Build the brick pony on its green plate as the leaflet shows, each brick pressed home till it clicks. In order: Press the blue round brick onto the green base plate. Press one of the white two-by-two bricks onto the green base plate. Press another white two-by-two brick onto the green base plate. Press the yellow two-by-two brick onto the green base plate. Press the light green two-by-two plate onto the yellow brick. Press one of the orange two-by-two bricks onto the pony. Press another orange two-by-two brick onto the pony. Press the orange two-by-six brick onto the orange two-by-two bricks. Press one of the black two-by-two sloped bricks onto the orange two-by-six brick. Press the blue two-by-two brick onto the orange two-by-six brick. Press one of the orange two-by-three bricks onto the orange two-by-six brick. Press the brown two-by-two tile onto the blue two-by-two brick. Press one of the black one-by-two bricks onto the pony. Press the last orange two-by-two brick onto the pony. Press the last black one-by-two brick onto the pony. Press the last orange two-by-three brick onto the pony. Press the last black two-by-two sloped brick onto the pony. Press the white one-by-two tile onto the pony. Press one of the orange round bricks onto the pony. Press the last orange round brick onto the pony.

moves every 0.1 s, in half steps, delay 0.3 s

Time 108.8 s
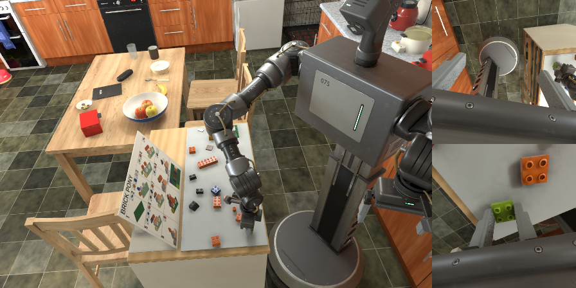C544 R513759401499600500524500597031e491663450 L588657339500600500405500530110e646584317

R470494610502492499500
R473494610500492500500
R472494609500494500500
R471496612502494499500
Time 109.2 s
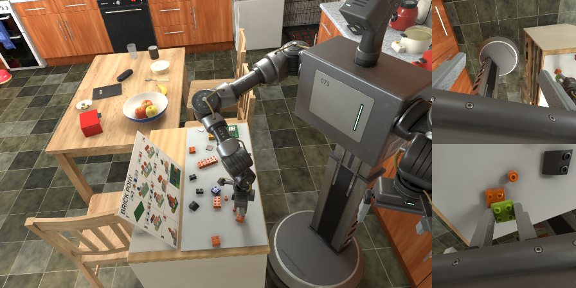C544 R508754421500600500520501598031e480658467 L588657339500600500405500530110e646584317

R470496610502494499500
R470496610500494500500e489482613
R472494609500494500500
R473494608500492500500
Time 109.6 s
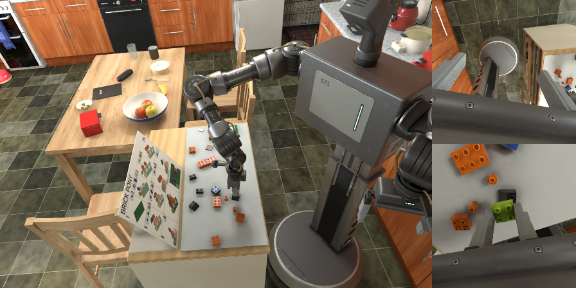C544 R503753440500600499516501599031e473657489 L588657339500600500405500530110e646584317

R473496610500492500500
R472496609501494502500
R471496612503494500500
R472494609502494499500
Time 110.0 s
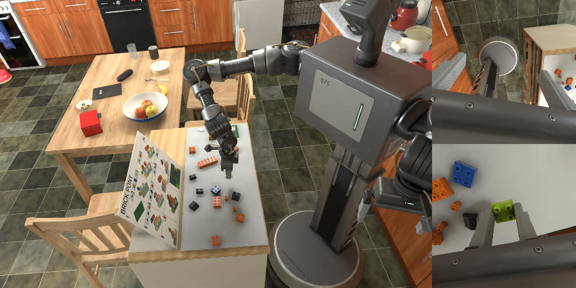C544 R496752466500600499510501599031e472653514 L588657339500600500405500530110e646584317

R472494609500494500500
R470494607500494500500e553478610
R472494609500494500500e558476601
R472494609500494500500
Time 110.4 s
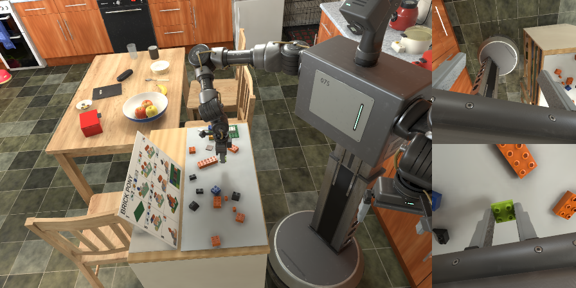C544 R490751488500600500505500600031e479650539 L588656339500600500405500530110e646584317

R471496612501492502500
R472498609501492502500
R472498606500494500500
R474506592500494500500
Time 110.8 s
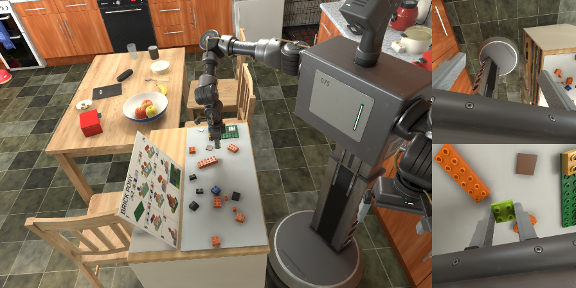C544 R485750508500600500502500600031e491646561 L588656339500600500405500530110e646584317

R479516576
R487528550501496502500
R493534528
R497528510500498500500
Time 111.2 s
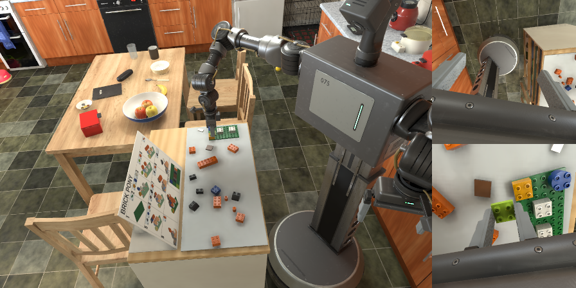C544 R478750532500600500496500600031e503644575 L588656339500600500405500530110e646584317

R498518501
R500508500
hold
hold
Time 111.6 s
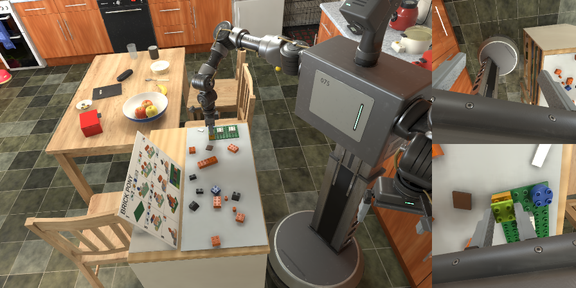C544 R476756539500600500494500600031e504645575 L588656339500600500405500530110e646584317

R500504497
R500508497
R500508497
R500506500
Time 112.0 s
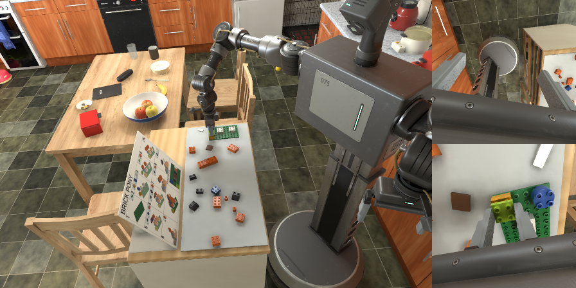C544 R476757539500600500494500600031e504645575 L588656339500600500405500530110e646584317

R500508500
R500512500
R500518500
R500522500
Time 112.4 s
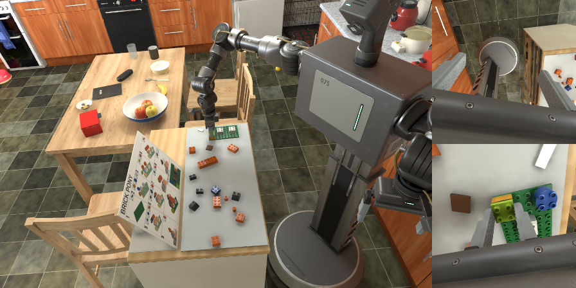C544 R476759539500600500494500600031e503646574 L588656339500600500405500530110e646584317

hold
hold
hold
R501510502
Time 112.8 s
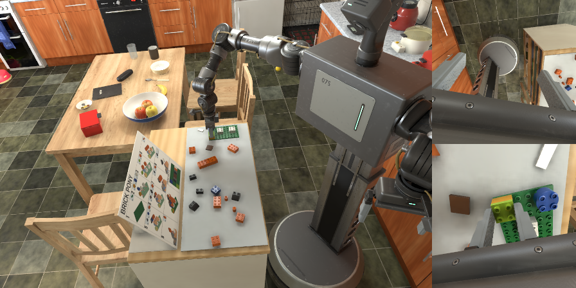C544 R476760539499600500494500600031e502646574 L588657339500600500405500530110e646584317

R501504502499498498510
R501502502
hold
hold
R502498499
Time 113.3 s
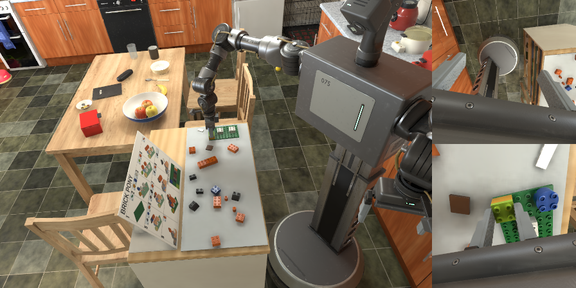C544 R476760539499600500494500600031e503646574 L588657339500600500405500530110e646584317

hold
hold
hold
R499482498
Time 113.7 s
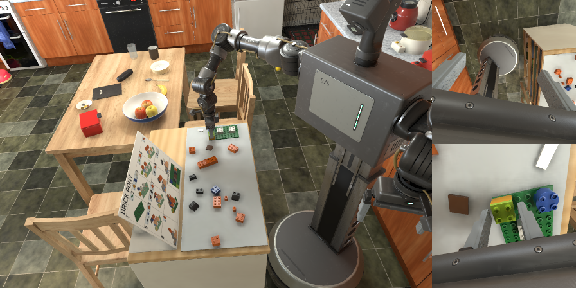C544 R476760539500600500493500600041e503646574 L588656339500600500405500530110e646584317

R498464491
R500458467
R503468440
R504480412502498499500e453502458
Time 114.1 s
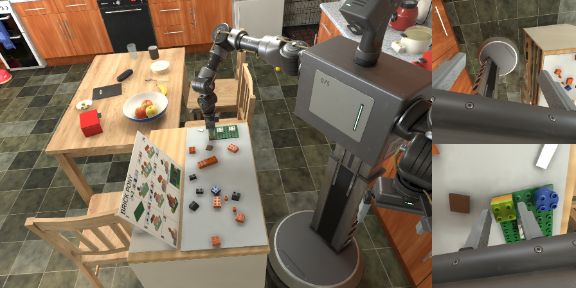C544 R477760539500600500493500600041e503646574 L588656339500600500405500530110e646584317

R502490396502496499500e436504435
R501496387e430502423
R502500386500498500500
R503502388500498500500
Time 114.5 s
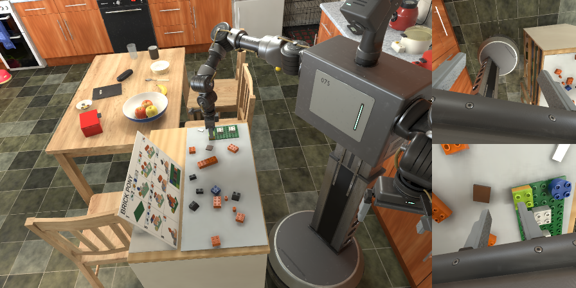C544 R477752528500600500493500600041e500645571 L588656339500600500405500530110e646584317

R507502385500496500500
R506502388
R503500388498498501500
R503500388500496500500
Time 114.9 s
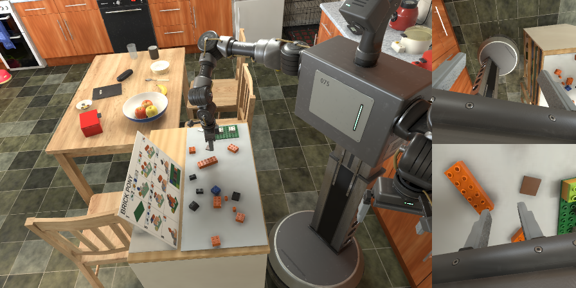C544 R477751505500600500491500600041e486647554 L587656339500600500405500530110e646584317

R502502386e465508386
R502502389500498500500e472504386
R503500388500498500500
R503500388500496500500
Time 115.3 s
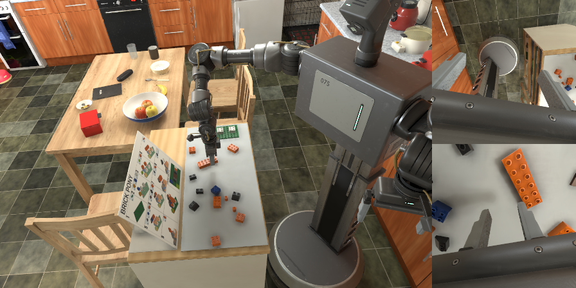C544 R478752481500600500489500599041e476650533 L588656339500600500405500530110e646584317

R503500388
R503500388498498501500
R505500386498496501500
R503500388
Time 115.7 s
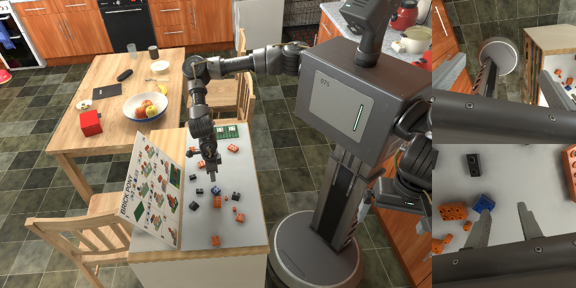C544 R479752461500600501487499599041e472651509 L588656339500600500405500530110e646584317

R503500388e520500390
R503502388500498500500
R502500386500496500500
R503502390
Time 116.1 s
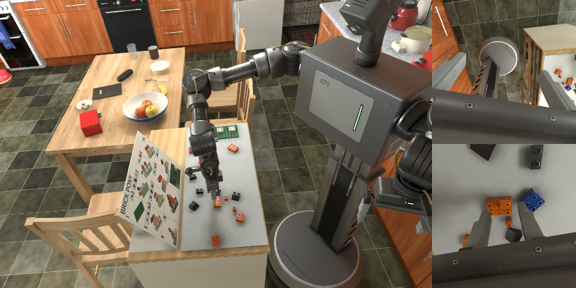C544 R479752438500600500485500599041e473653487 L588656339500600500405500530110e646584317

R503502390498496501500
R503508400
R502512413
R502520436
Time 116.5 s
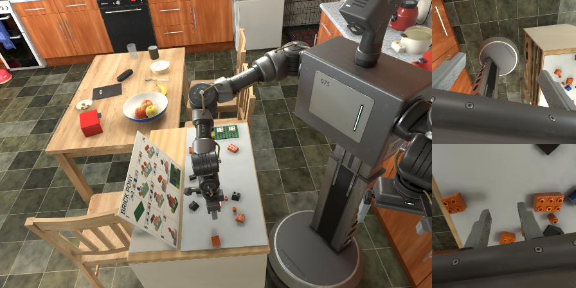C544 R480752415500600501483499599041e480654465 L588657339500600500405500530110e646584317

R500524457498498501500
R499524478
R498518491
R498510501500500500500
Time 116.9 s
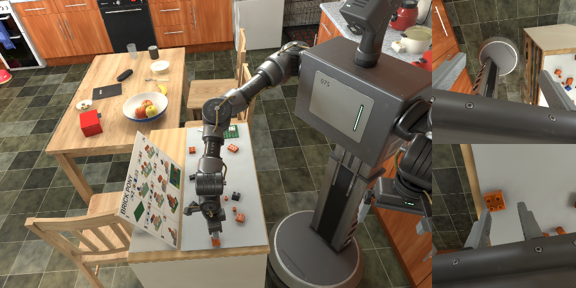C544 R481755394500600500481500598041e492657447 L588657339500600500405500530110e646584317

hold
hold
hold
R500510500
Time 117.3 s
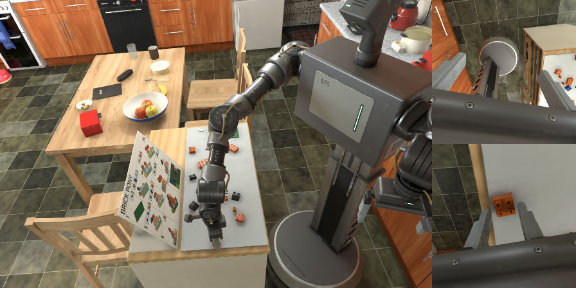C544 R481759391500600500480500598041e496661443 L588656339500600500405500530110e646584317

R500520500
R500524500
R500520500
R500516500
R500510500
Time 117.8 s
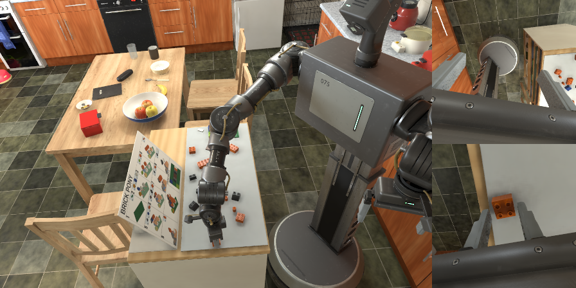C544 R481761391500600500480500598041e497662442 L588657339500600500405500530110e646584317

hold
hold
R500500500500500500460
hold
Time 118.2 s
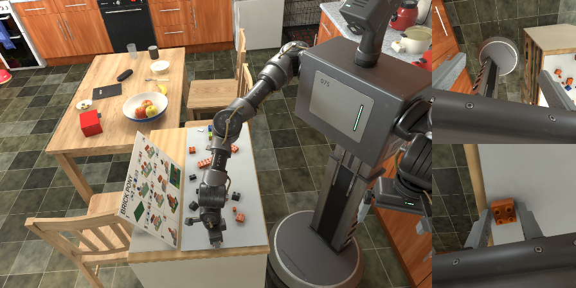C544 R481764391500600500480500598041e498665441 L588657339500600500405500530110e646584317

hold
hold
hold
hold
hold
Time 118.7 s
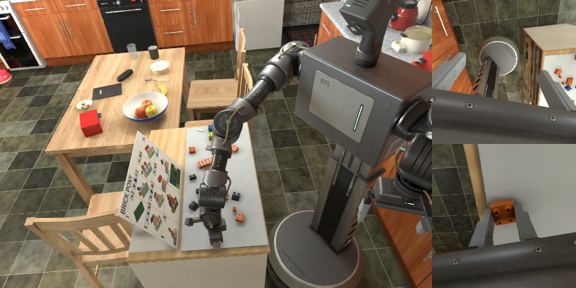C544 R481764391500600500480500598031e499665441 L588657339500600500405500530110e646584317

hold
R499482506
R499464516
R496458541
R496466568500498500500
R491472592
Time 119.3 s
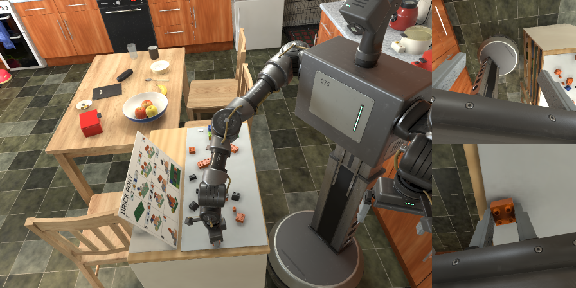C544 R481762391500600500480500598031e498664442 L588657339500600500405500530110e646584317

R492480603499498498500e437472602
R490486607500496497500
R492488609
R492488609502498499500
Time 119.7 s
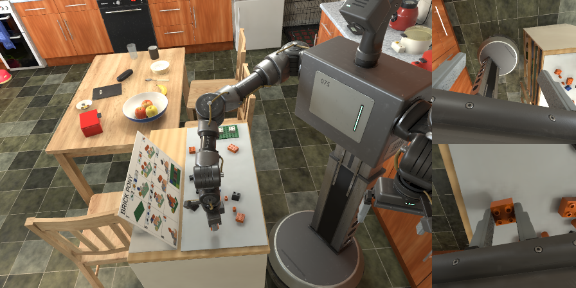C544 R479755406499600500479500598031e485657457 L588657339500600500405500530110e646584317

R493488608500498500500
R493490608
R492488609502496499500
R491488604
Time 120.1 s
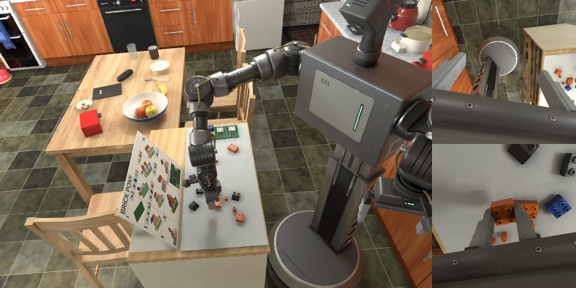C544 R477753428500600500478500597031e475653478 L588657339500600500405500530110e646584317

R492490599
R494492585500498500500e500484583
R494492569e502484566
R496494551
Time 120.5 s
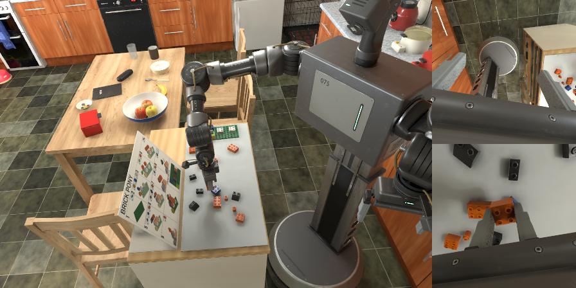C544 R476750450500600500476500597031e471650499 L588656339500600500405500530110e646584317

R496496535
R497498520
hold
hold
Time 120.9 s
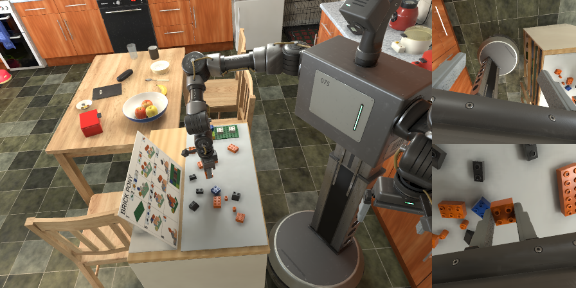C544 R475749462500600500475500597031e472648514 L588656339500600500405500530110e646584317

hold
B500500495
B500500482
R501500502 L498500501 B500500463
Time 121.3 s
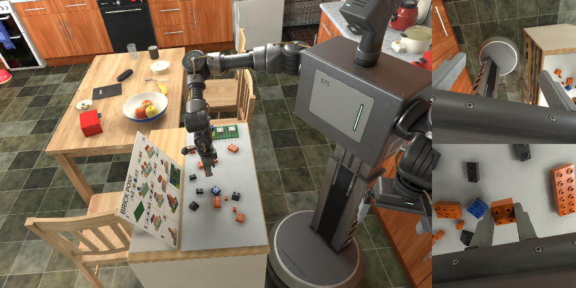C544 R474749465500600500475500597031e472647517 L588656339500600500405500530110e646584317

B500500447
R498502507 B500500441
L496498505 B500500443
B500500452
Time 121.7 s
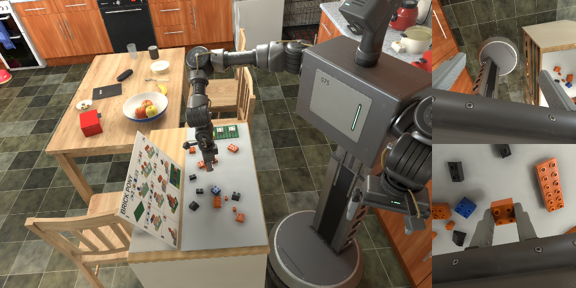C544 R475749472500600500480500598031e475647524 L582657340500600500406500535110e639584316

B500500468
hold
R501498492 L505500494
hold
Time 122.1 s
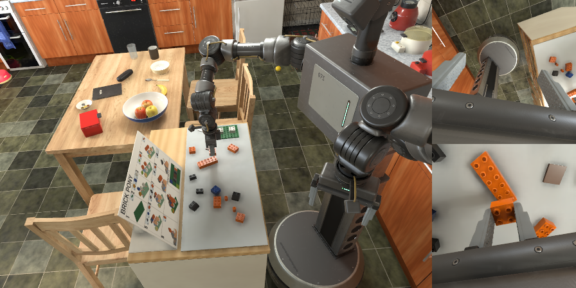C544 R479749498500600499498501600031e488647547 L560656350501600500414501551110e614584314

hold
R500500503
hold
hold
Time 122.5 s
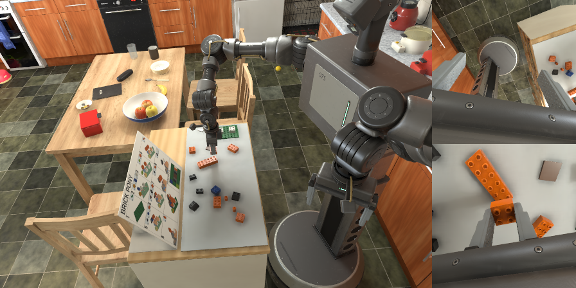C544 R480749498500600500498500600031e490648549 L560656349500600500415500552110e612584314

hold
hold
R504498522
R507498550500498500500
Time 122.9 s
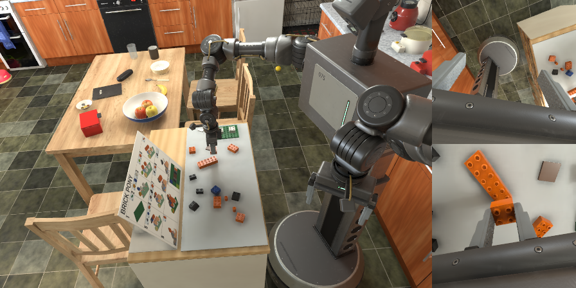C544 R480749498500600500498500600031e490647549 L560656349500600500415500552110e612584314

R513498580
R516498601500498500500
R518496611500498500500
R518496611500496500500
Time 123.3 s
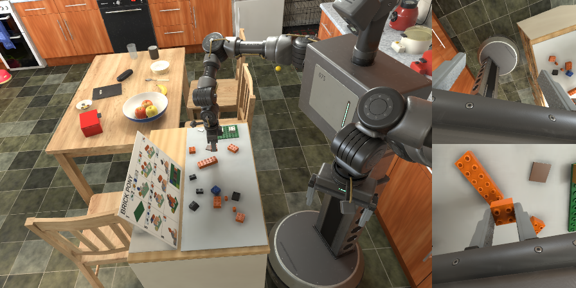C544 R481749504500600500497500600031e492647553 L560657349500600500415500552110e612584314

R519496608
R518500604502498499500e562486573
R515508594502498499500
R512516579
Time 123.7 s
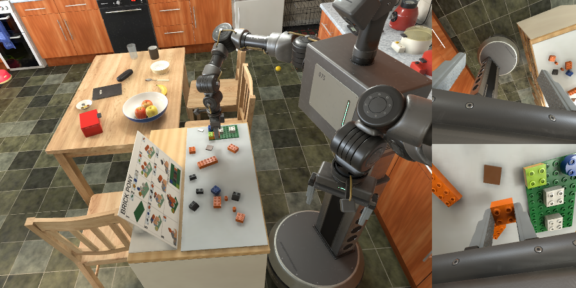C544 R484748527500600500495500600031e503646572 L560656349500600500415500552110e612584314

R507528552500498500500
R503534528
R502530509
R500518500
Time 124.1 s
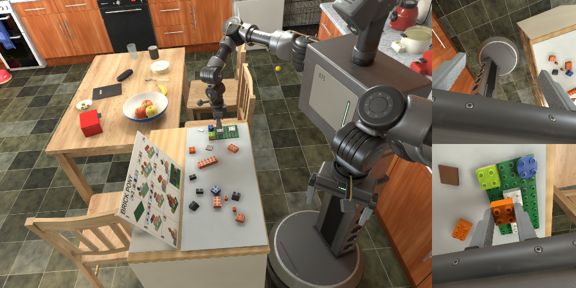C544 R487750545500600500494500600031e515644585 L560656349500600500415500552110e612584314

R500508497
hold
R501500502
hold
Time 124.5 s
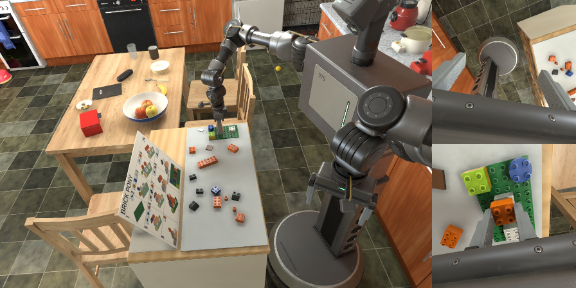C544 R487755547500600500494500600031e516647585 L560656349500600500415500552110e612584314

hold
R501500502
R501500504500498500500
R501504504
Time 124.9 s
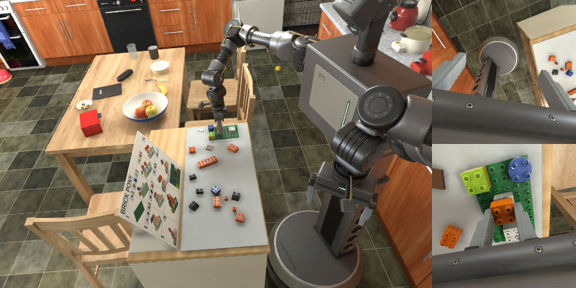C544 R488756547500600500494500600031e516647585 L560656349500600500415500552110e612584314

R501506502
R501508502
R500508500
R500510500
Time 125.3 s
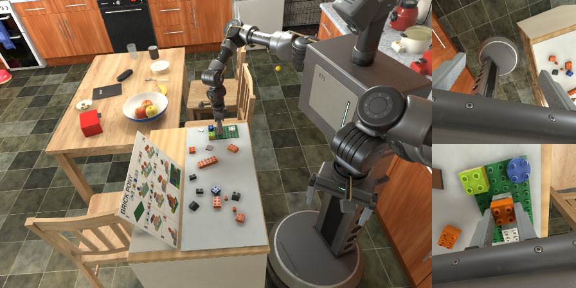C544 R488756548500600500493500600031e516647585 L560656349500600500415500552110e612584314

R500514500
R500520500
R500526500
hold
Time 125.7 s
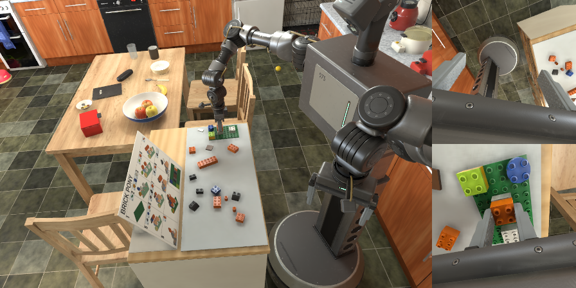C544 R488757548500600500493500600031e516648585 L560656349500600500415500552110e612584314

hold
hold
R500512500500500500500
R499498498
R500496497
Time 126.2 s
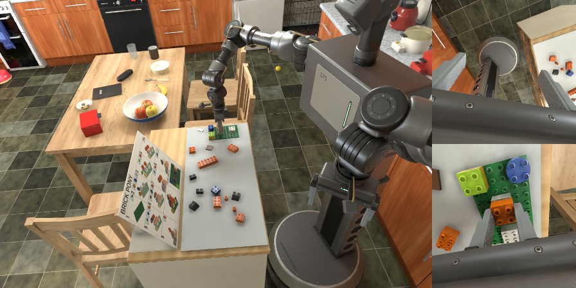C544 R488757548499600500493500600031e516648585 L561657349500600500415500552110e612584314

hold
hold
R502498499
R500502500
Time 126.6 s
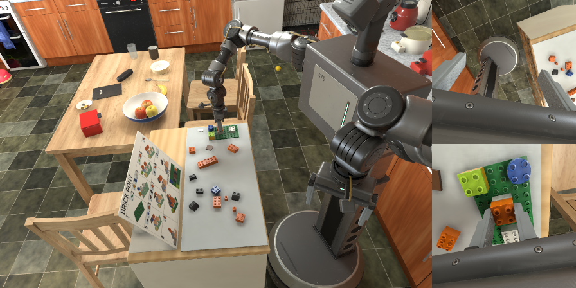C544 R487757548500600500493500600031e516648585 L560656349500600500415500552110e612584314

R498506501
R498510501
R500512500
R500518500
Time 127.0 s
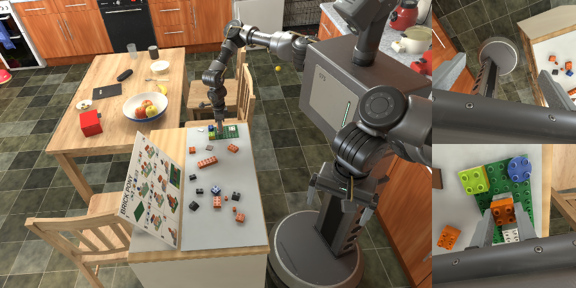C544 R488757547499600500493500600031e516648585 L561656349500600500415500552110e612584314

R500522500
R500518500
hold
hold
